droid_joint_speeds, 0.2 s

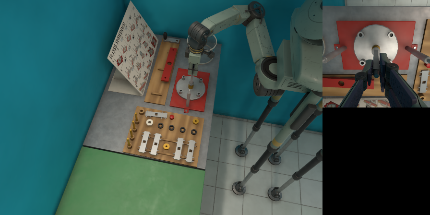R joints 76 103 -66 126 -65 101 -126, 569 -63 958, 0 0 -100, 0 100 0, 12. Torso joints 609. Base. Camera 534 832 2009, 11 -52 -84, -98 -21 0

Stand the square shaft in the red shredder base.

[0.01, -0.06, -0.08, 0.08, -0.09, -0.05, 0.03, 0.95, 0.000, 0.000, 0.000, 0.00]
